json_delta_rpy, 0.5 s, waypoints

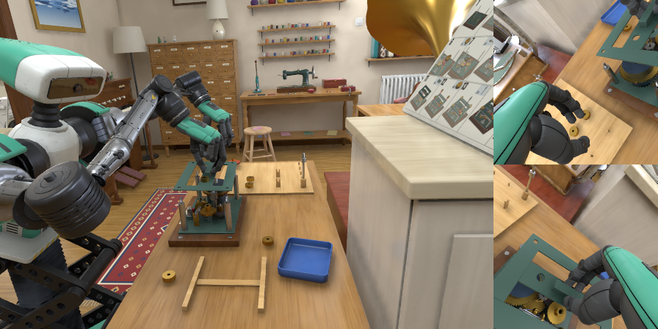R 529 -24 161, -1 0 -100, 100 1 -1, 8, tips 15 34 124, 24 57 126, 6 57 126, -10 42 56, -22 42 51. L 515 204 156, 0 -1 -100, -90 43 0, 25, tips 15 -27 124, 24 -67 125, 7 -67 125, -10 -40 66, -22 -39 60. Base. Camera 690 -790 435, -8 94 -33, 100 7 -6

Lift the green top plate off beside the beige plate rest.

{"right": {"position": {"x": 22.2, "y": -79.9, "z": -1.9}, "rotation": {"roll": 0.0, "pitch": -0.3, "yaw": 3.8}, "grip": 0.00, "thumb": {"thumb_x": 2.9, "thumb_y": 23.4, "thumb_z": -9.5}, "index": {"index_x": -2.9, "index_y": -13.0, "index_z": -5.1}, "middle": {"middle_x": -0.6, "middle_y": -13.1, "middle_z": -6.7}, "ring": {"ring_x": -1.0, "ring_y": 1.9, "ring_z": -0.9}, "little": {"little_x": 0.4, "little_y": -0.3, "little_z": 0.2}}, "left": {"position": {"x": 0.9, "y": -63.1, "z": 11.5}, "rotation": {"roll": 0.3, "pitch": 0.0, "yaw": 1.1}, "thumb": {"thumb_x": 0.2, "thumb_y": -0.3, "thumb_z": 0.1}, "index": {"index_x": -0.5, "index_y": 0.8, "index_z": -0.5}, "middle": {"middle_x": 0.2, "middle_y": -0.1, "middle_z": 0.0}, "ring": {"ring_x": -0.4, "ring_y": 0.0, "ring_z": 0.2}, "little": {"little_x": 0.4, "little_y": -0.1, "little_z": -0.4}}, "base": {"forward": 0.1, "left": 0.0, "turn_left": 0.0}}
